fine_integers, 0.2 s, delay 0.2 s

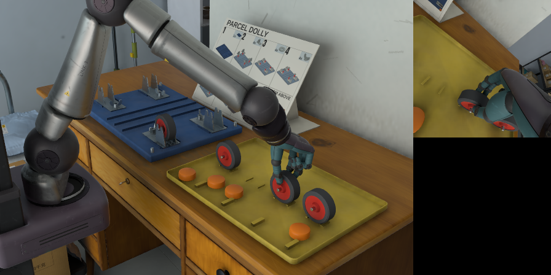R 489 -292 71, 0 0 -100, 100 3 0, 23, tips 15 27 125, 25 64 127, 6 65 126, -10 40 66, -21 39 59. Base. Camera -258 -977 661, 54 71 -44, 80 -60 0
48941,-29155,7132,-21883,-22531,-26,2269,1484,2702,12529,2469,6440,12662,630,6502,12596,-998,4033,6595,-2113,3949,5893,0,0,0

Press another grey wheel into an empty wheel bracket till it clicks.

48934,-29161,7119,-21881,-22533,-21,585,1708,5165,11665,2203,5032,12222,585,5504,12161,-997,4033,6295,-2112,3949,5593,-1,-14,1
